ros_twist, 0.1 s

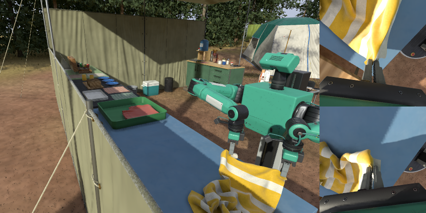R 528 101 135, -1 0 -100, -82 -57 0, 6. L 469 325 140, 0 0 -100, -90 -44 0, 5. Base. Camera 1278 626 670, -49 -80 -34, -86 51 3

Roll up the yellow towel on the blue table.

right_twist: {linear: {x: -0.021, y: -0.094, z: 0.141}, angular: {x: 0.03, y: -0.04, z: -0.57}}
right_gripper: {position: 0.007}
left_twist: {linear: {x: 0.024, y: -0.080, z: 0.120}, angular: {x: 0.01, y: 0.02, z: -0.26}}
left_gripper: {position: 0.007}
cmd_vel: {linear: {x: 0.000, y: 0.000}, angular: {z: 0.00}}
